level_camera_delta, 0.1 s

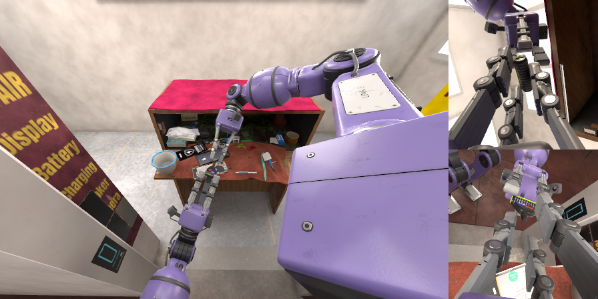R -26 391 398, -32 61 -73, -94 -27 19, 18. L -55 438 333, 33 -58 74, 5 80 60, 16. Camera 1320, 0 67 74, 100 0 0

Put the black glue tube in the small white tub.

R500498498516470536500 L499501500487525471494
